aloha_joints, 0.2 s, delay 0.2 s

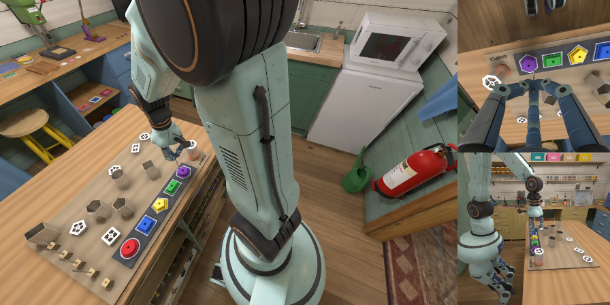R joints 22 4 123 4 46 -74, 335 -134 167, 0 1 -100, 65 76 1, 0, tips 0 -8 146, 6 4 146, -7 4 146. Torso joints 285. Base. Camera 2 141 669, 24 -57 -78, -92 -39 0
[0.385, 0.071, 2.152, 0.075, 0.804, -1.292, 0.00, 0.000, -0.008, 0.146, 0.006, 0.004, 0.146, -0.007, 0.004, 0.146, 0.285, 0.000, 0.000, 0.000]

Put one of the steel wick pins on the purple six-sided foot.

[0.421, 0.135, 2.161, 0.075, 0.728, -1.332, 0.00, 0.000, -0.005, 0.145, 0.002, 0.002, 0.144, -0.003, 0.002, 0.144, 0.285, 0.000, 0.000, 0.000]
